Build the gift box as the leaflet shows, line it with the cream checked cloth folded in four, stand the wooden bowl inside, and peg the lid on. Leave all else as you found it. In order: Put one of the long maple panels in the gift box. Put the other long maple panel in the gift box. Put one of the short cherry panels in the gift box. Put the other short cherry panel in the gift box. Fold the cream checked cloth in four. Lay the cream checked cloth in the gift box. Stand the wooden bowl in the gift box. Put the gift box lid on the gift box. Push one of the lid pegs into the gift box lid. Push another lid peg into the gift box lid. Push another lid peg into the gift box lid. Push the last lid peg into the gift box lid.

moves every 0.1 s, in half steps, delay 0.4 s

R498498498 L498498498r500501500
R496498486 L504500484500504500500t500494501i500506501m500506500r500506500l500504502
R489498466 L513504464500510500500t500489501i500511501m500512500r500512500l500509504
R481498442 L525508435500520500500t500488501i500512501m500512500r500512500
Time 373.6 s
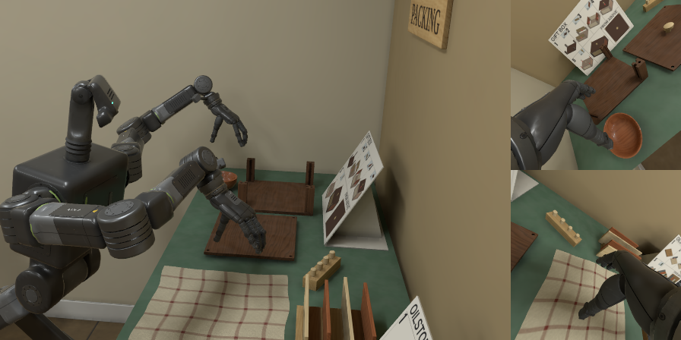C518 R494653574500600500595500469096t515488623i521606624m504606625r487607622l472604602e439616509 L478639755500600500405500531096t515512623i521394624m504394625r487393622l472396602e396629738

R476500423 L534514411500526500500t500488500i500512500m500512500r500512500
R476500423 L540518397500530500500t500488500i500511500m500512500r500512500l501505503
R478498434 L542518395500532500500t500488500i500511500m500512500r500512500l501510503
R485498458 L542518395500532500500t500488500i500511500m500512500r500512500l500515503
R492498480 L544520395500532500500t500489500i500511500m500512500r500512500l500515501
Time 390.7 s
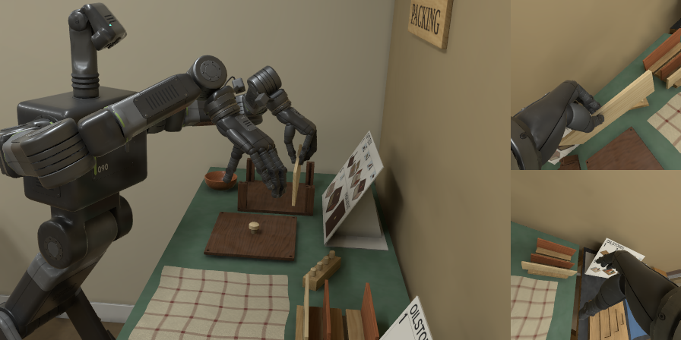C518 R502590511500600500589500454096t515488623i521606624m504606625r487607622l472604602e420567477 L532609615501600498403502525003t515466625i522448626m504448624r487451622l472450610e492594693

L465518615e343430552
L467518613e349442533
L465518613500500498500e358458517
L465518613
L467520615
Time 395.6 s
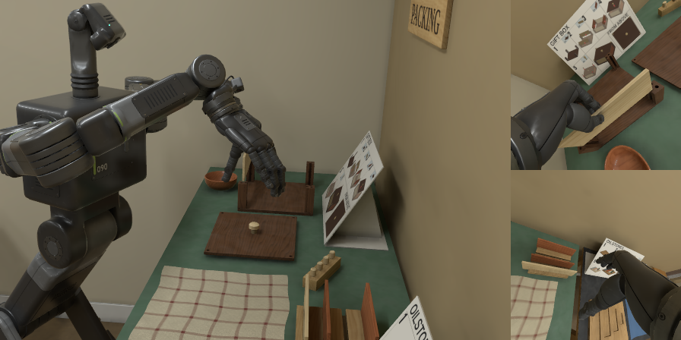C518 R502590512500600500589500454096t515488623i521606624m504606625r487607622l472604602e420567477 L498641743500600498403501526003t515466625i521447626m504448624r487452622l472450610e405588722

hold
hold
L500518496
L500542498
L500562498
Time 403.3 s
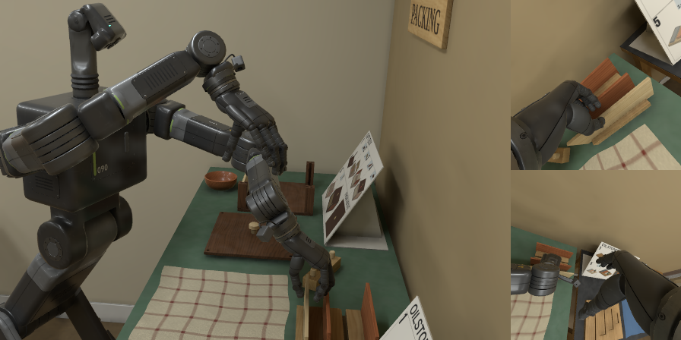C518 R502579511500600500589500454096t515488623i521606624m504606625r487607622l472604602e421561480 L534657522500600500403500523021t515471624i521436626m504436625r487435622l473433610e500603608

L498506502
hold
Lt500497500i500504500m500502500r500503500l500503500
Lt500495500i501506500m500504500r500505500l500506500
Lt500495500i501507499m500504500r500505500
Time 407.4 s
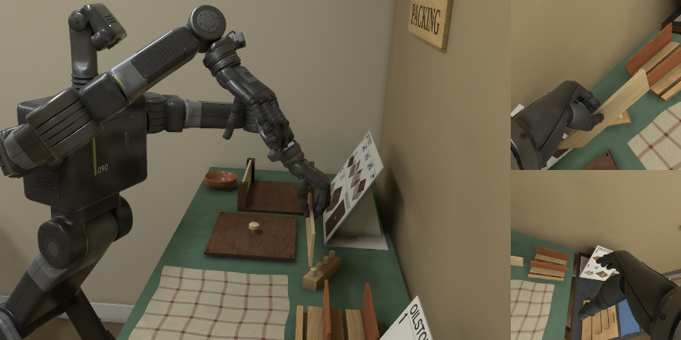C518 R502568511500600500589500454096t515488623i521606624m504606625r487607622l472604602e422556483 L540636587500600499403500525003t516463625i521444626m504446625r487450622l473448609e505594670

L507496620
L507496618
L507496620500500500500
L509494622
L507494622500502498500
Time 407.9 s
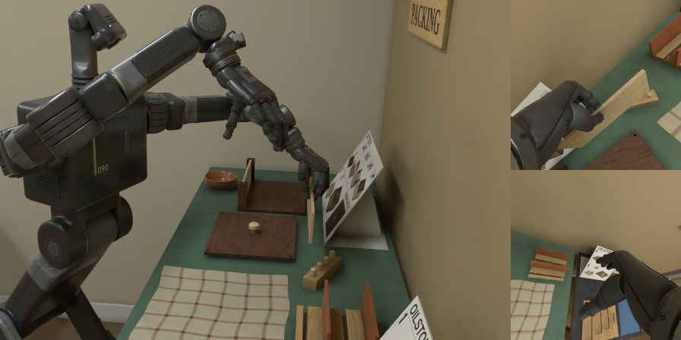C518 R502568511500600500589500454096t515488623i521606624m504606625r487607622l472604602e422556483 L544635621500600499403501526003t516463624i521444626m504446625r487450622l473448609e486592700

L507494620
L507496622
L507496620e439488529
L507496618500500500500e445496523
L509494620
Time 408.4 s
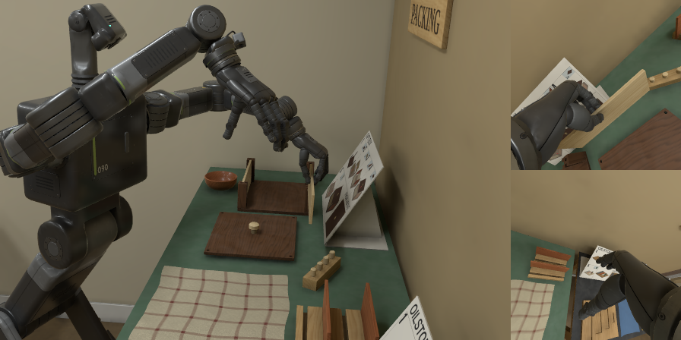C518 R502568511500600500589500454096t515488623i521606624m504606625r487607622l472604602e422556483 L546635648501600499404501526003t516463624i521444626m504446625r487450622l473448609e471588713

L509494620t499483494i500512495
L509494622500502498500
L507496620
L507496620
L507496618
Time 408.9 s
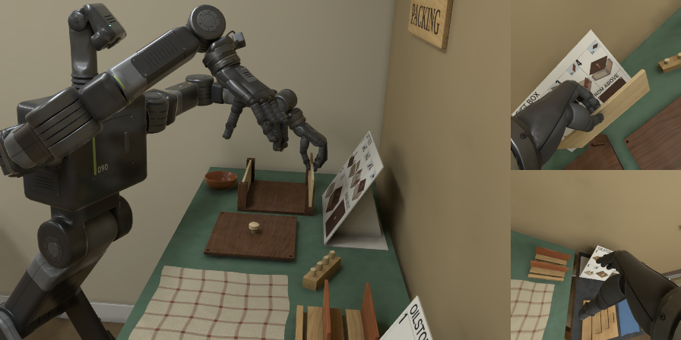C518 R502568511500600500589500454096t515488623i521606624m504606625r487607622l472604602e421556483 L549635679501600498404501527003t516463624i521444626m504446625r487450622l473448609e456585720

L509494618
L509496618500502500500
L509496616
L507500610
L504508584
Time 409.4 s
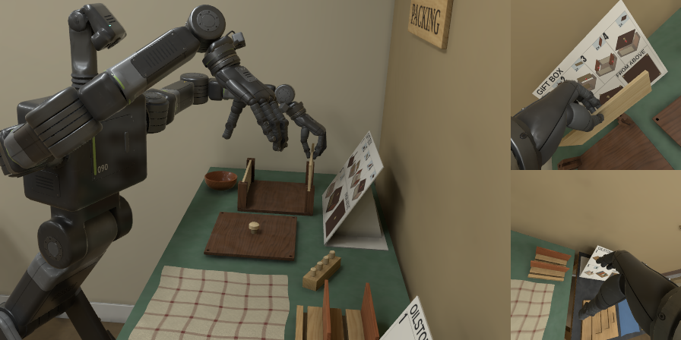C518 R502568511500600500589500454096t515488623i521606624m504606625r487607622l472604602e421556483 L552634712502600498404502527003t515464625i522445625m504446625r487450622l473448609e451584721

L501518554
L501514524502500498500
hold
hold
Lt500482494m500501500
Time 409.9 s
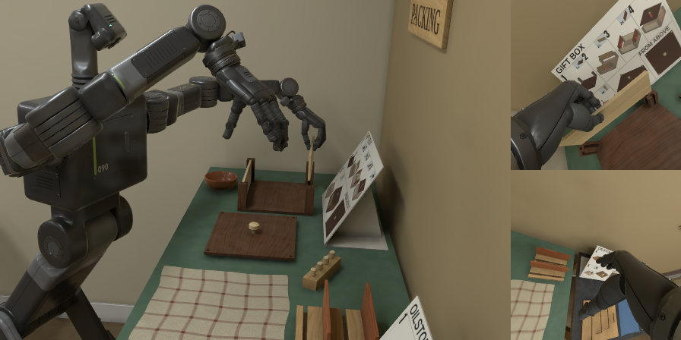C518 R502568512500600500589500454096t515488623i521606624m504606625r487607622l472604602e421556483 L555637736501600497404502528003t515464625i522445625m504446625r487450622l473448609e460586718

hold
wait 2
R500500496 L498498494
R500500494
hold
hold
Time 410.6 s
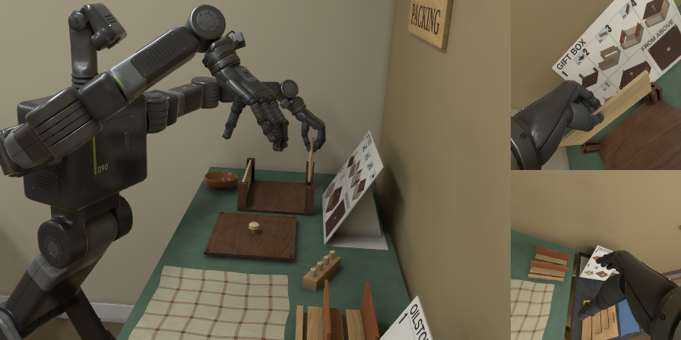C518 R502568511500600500589500454096t515488623i521606624m504606625r487607622l472604602e421556483 L555638737502600498404503528003t516464625i522445626m504446625r487449622l473448609e460586718

hold
L498502496500494504500
L500508496500490506500
L500506496500492504500
hold
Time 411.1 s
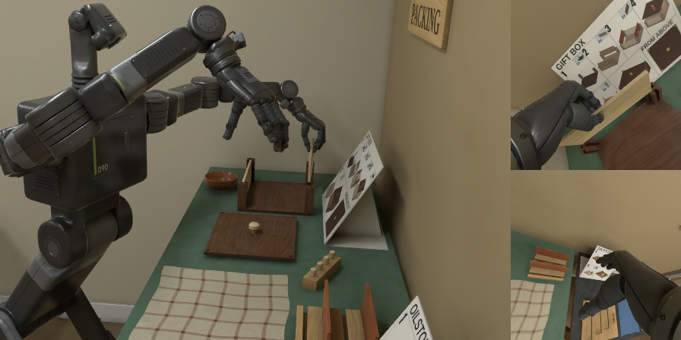C518 R502568511500600500589500454096t515488623i521606624m504606625r487607622l472604602e421556483 L555638737502600498404503528003t516464625i522445626m504446625r487449622l473448609e460586718

hold
hold
hold
hold
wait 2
L498498498
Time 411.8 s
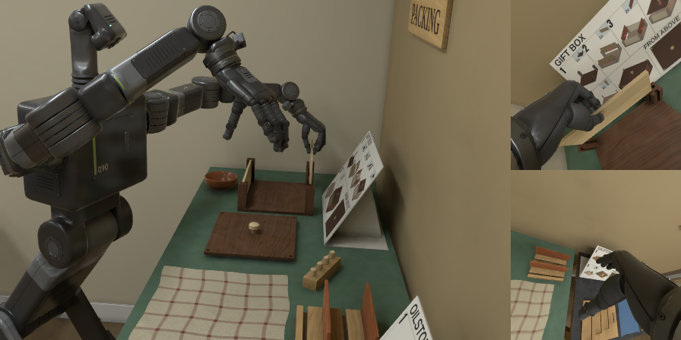C518 R502568511500600500589500454096t515488623i521606624m504606625r487607622l472604602e421556483 L555639737500600498403500524003t516464625i522445626m504446625r487449622l473448609e460586718

L498500498500498500500
hold
L498498498
L498504498
L498512498
L498516498
L498514498
L498508498
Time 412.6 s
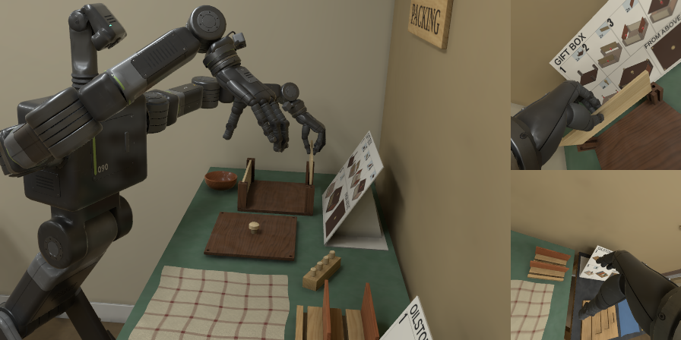C518 R502568511500600500589500454096t515488623i521606624m504606625r487607622l472604602e421556483 L555640737500600498403500523003t516464625i522445626m504446625r487449622l473448609e460586718

hold
L498496498502500500500
hold
hold
hold
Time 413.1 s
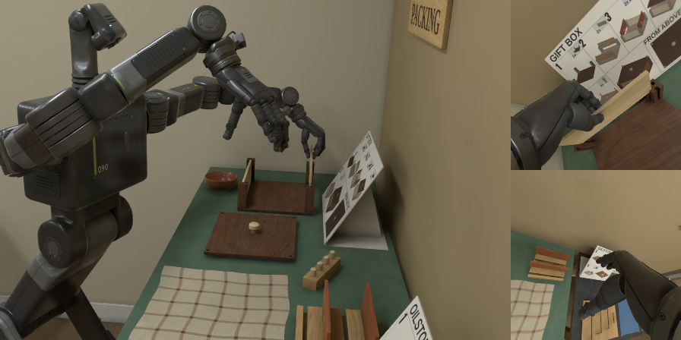C518 R502568511500600500589500454096t515488623i521606624m504606625r487607622l472604602e421556483 L555644737500600498403500523003t516464625i522445626m504446625r487449622l473448609e460587718

L500518498
L500542498
L498560498
L498564498
L498560498
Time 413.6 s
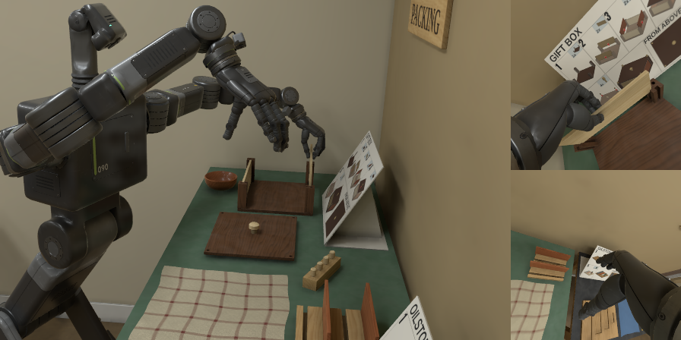C518 R502568511500600500589500454096t515488623i521606624m504606625r487607622l472604602e421556483 L555644737500600498403500523003t516464625i522445626m504446625r487449622l473448609e460587718

L500550498
L498532498
L498518496
hold
hold
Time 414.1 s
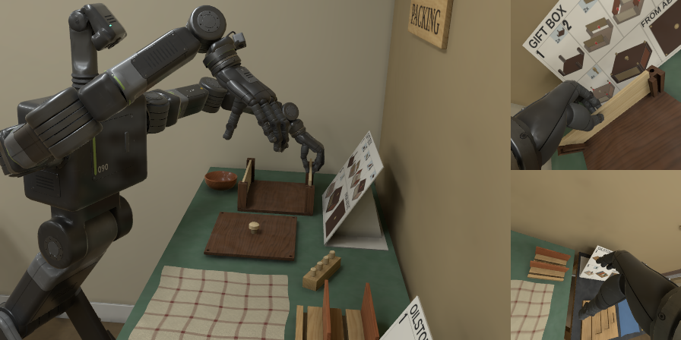C518 R502568511500600500589500454096t515488623i521606624m504606625r487607622l472604602e421556483 L555661737499600498403500523003t516464625i522445626m504446625r487449622l473448609e465589716

L498498498
Lt501483494i498512495m500502499r501504498
hold
Lt500491498i499506498m500501500r500502499
Lt500499500i501500500m500500501r499500500
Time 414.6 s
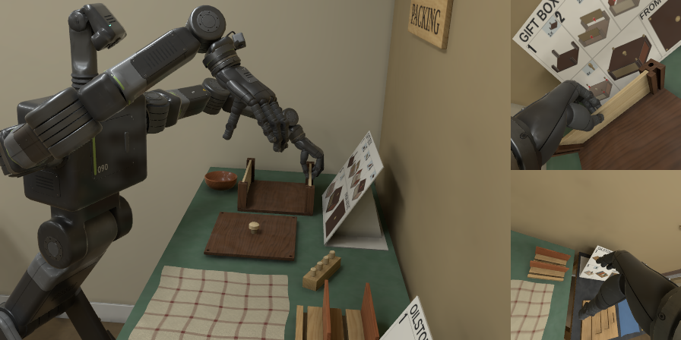C518 R502568511500600500589500454096t515488623i521606624m504606625r487607622l472604602e421556483 L555663737500600498403500523003t516464625i522445625m504446625r487449622l473448609e466589715

Lt500501500i501499500m500499500r500499500l500499500
Lt500501500i501498500m500498500r500498500l500498500
Lt500502500i500498500m500497500r500497500l500497500
Lt500502500i500497500m500496500r500497500l500496500
Lt500505499i500494500m500493500r501493499l500491500
Lt500503499i499495500r501492499
Lm500496500r500492500l500492500
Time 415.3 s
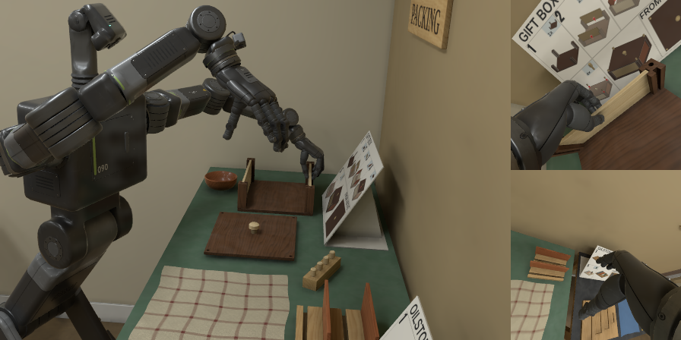C518 R502568511500600500589500454096t515488623i521606624m504606625r487607622l472604602e421556483 L555664737499600498403500523008t515466625i522443626m504444626r487447622l473447609e466589715

Ll500495500
L498484498
L498462496
L495446478t499501500i500499500m500499500r500498500l500499500
L489444448500500502500l500499500
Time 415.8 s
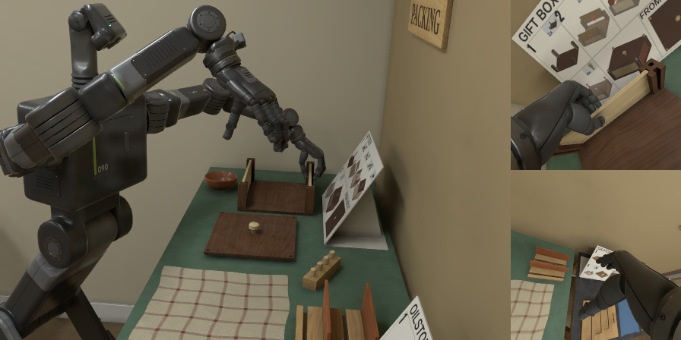C518 R502568511500600500589500454096t515488623i521606624m504606625r487607622l472604602e421556483 L555664737499600498403500523018t515470624i521437626m504437625r488438621l473436609e466589715

L484450418t500501500r500499500e446488521
L482462398500500500500e452492519
L481472386
L479478384
L479480384
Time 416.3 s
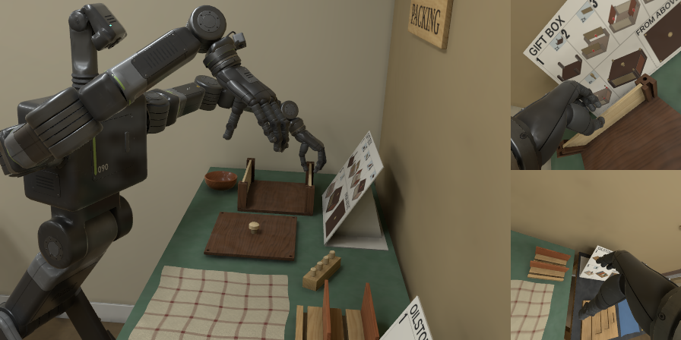C518 R502568511500600500589500454096t515488623i521606624m504606625r487607622l472604602e421556483 L554654730499600498403499523020t515471624i521436626m504436625r487435621l472434609e460587718

L481476384500500500500
L481476384
L479478384
L479478384
L479478384
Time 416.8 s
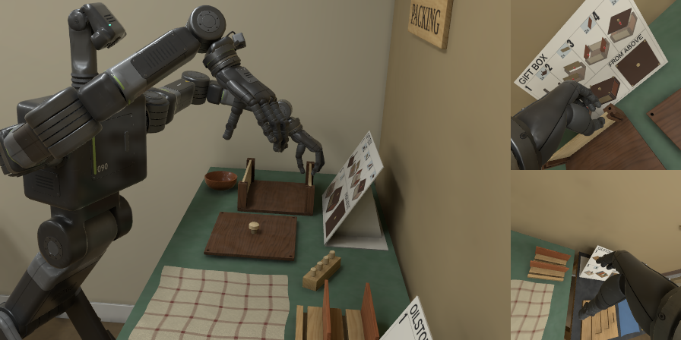C518 R502568511500600500589500454096t515488623i521606624m504606625r487607622l472604602e421556483 L548647700499600499403500523020t515471624i521436626m504436625r487435621l472433609e450583721

L479476384
L479476384
L481478386
L481478386
L481478384
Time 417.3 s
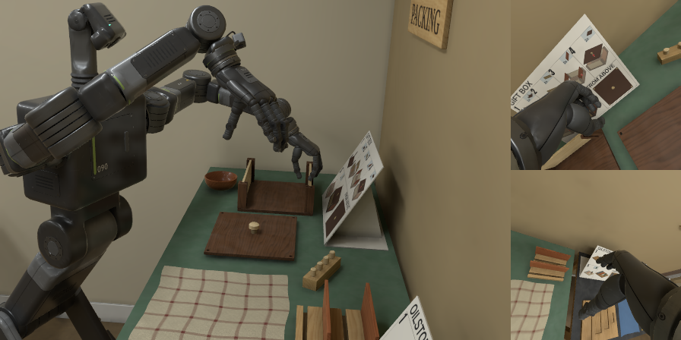C518 R502568511500600500589500454096t515488623i521606624m504606625r487607622l472604602e421556483 L543642671499600499403500523020t515471624i521436626m504436625r487435621l472433609e454582720

L481480384
L483484382
L489488384
L495494384e590522430
L499502382502500500500
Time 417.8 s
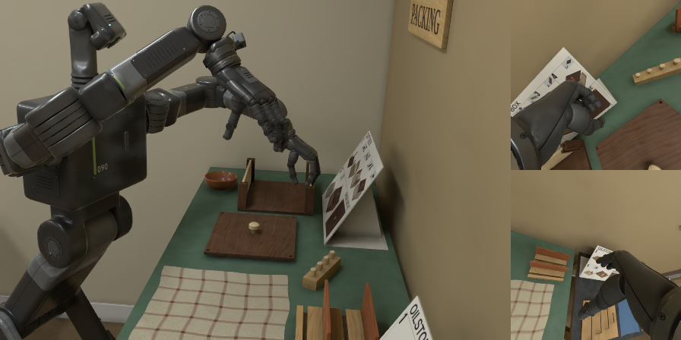C518 R502568511500600500589500454096t515488623i521606624m504606625r487607622l472604602e421556483 L538637646499600499403500523020t515471624i521436626m504436625r487435621l472433609e464586716

L503508382
L507514384
L509516386
L509518384
L507516384
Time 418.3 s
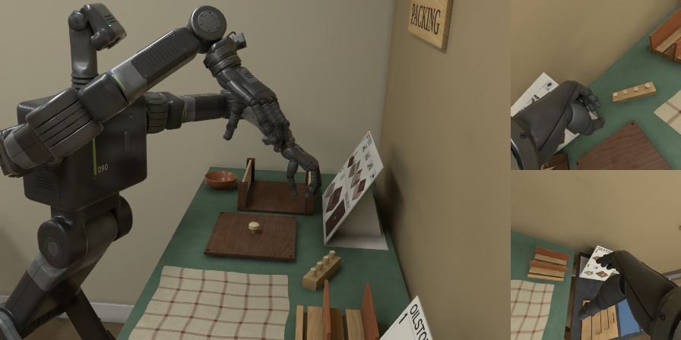C518 R502568511500600500589500454096t515488623i521606624m504606625r487607622l472604602e422556483 L537636617499600500403499523020t515471624i521436626m504436625r487435621l472433609e486592701

L507516386e544514397
L509516386e537510389
L509516386e529510389
L509516386e521510387
L509516386
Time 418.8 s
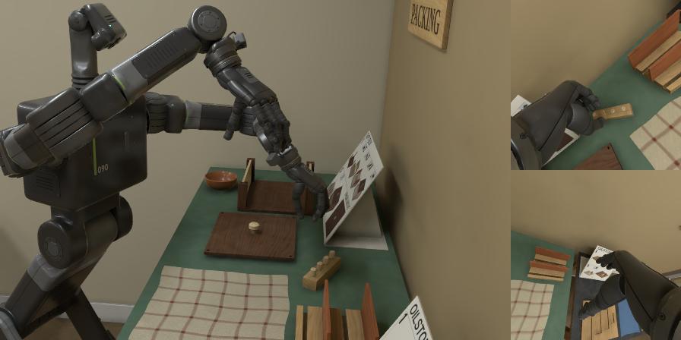C518 R502568511500600500589500454096t515488623i521606624m504606625r487607622l472604602e422556483 L539641588499600500403499523020t515471624i521436626m504436625r487435621l472433609e502598675

L511514388
L511514388
L509516386
L509518386
L509518388e469498379
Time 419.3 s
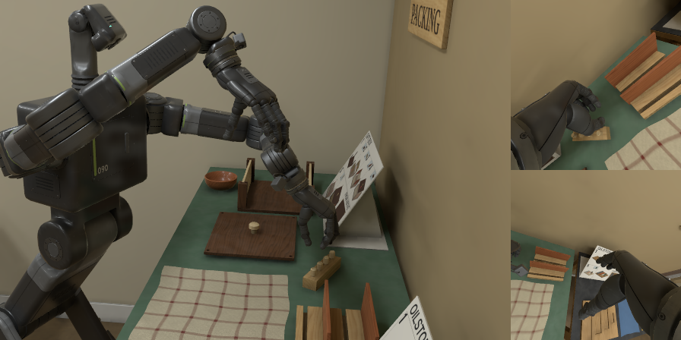C518 R502568510500600500589500454096t515488623i521606624m504606625r487607622l472604602e422556483 L542646556499600500403499523020t515471624i521436626m504436625r487435621l472433609e509601641

L512518392
L508524414
L505538448
L502536482
L502520500
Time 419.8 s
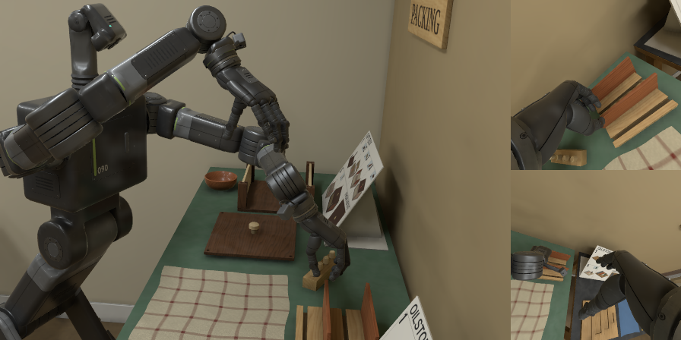C518 R502568510500600500589500454096t515488623i521606624m504606625r487607622l472604602e422556483 L544651530499600500403499523020t515471624i521436626m504436625r487435621l472433609e504602617

hold
hold
hold
hold
hold
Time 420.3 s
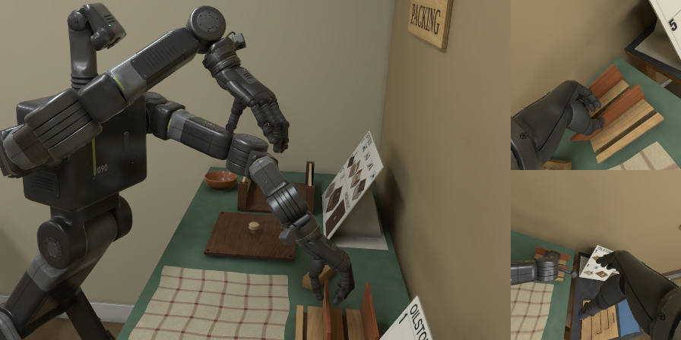C518 R502568510500600500589500454096t515488623i521606624m504606625r487607622l472604602e421556483 L545657520499600500403499523020t515471624i521436626m504436625r487435621l472433609e497604603

L500498504
L500498506
hold
hold
hold
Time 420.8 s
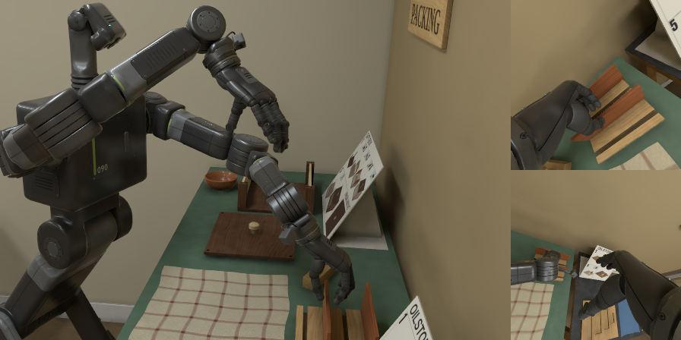C518 R502568510500600500589500454096t515488623i521606624m504606625r487607622l472604602e421556483 L545657520499600500403499523020t515471624i521436626m504436625r487435621l472433609e497604603

L498508504
L496520504502500498500
L496530504
L496528502
L500518504
hold
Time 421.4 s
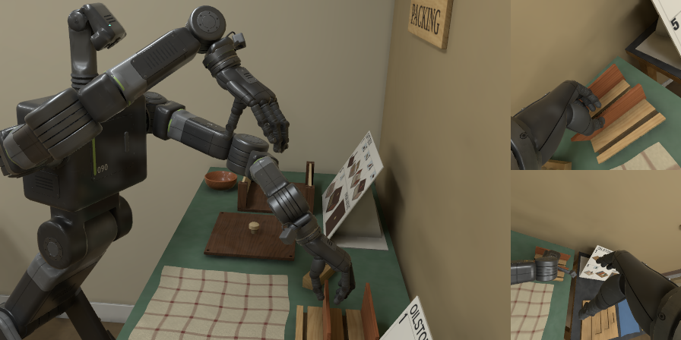C518 R502568510500600500589500454096t515488623i521606624m504606625r487607622l472604602e421556483 L545658521499600500403499523020t515471624i521436626m504436625r487435621l472433609e498604603

hold
Lt500497500i500504500m500503500r500502500l500502500
Lt500495500i500506500m500505500r500505500l500505500
L498498502i500506500m500505500
Lt500496500i500507500m500506500r500505500l500505500
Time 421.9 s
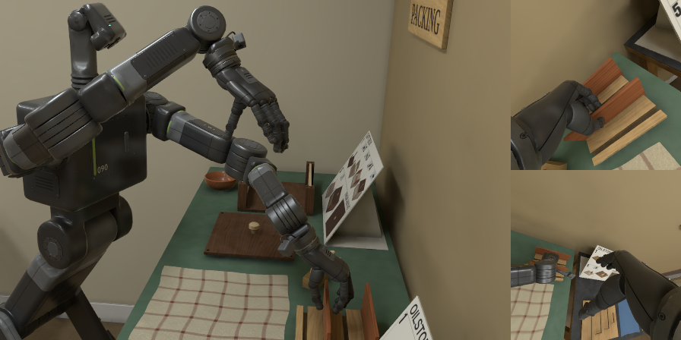C518 R502568510500600500589500454096t515488623i521606624m504606625r487607622l472604602e421556483 L545664521500600501403500523020t515471624i521436626m504436625r487435621l472433609e496607603

Lt500496500i500507500m500506500r500505500l500505500
Lt500496500i500507499m500506500r500505500l500505500
Lt500501500i500502499m500506500r500505500l500505500
Lt500493498i499506498m500501499r500508500l500508500
Lt501485495i499508497m500501498
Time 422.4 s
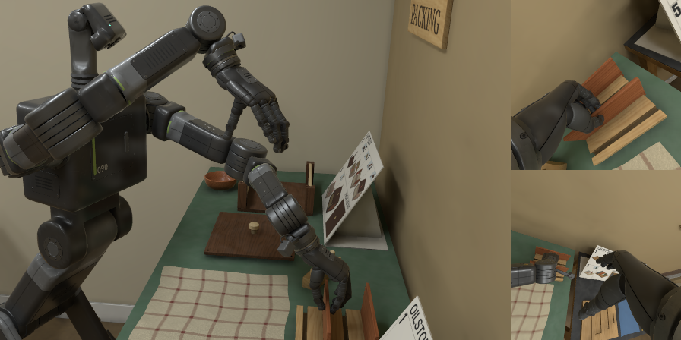C518 R502568510500600500589500454096t515488623i521606624m504606625r487607622l472604602e421556483 L545664521500600501403500523008t515466624i521444626m504443626r487441622l472440609e496607603

Lt502480493i499511496m500501498
Lm500503498r501503499
Lt501482494i499512496r501504498l501501500
hold
hold
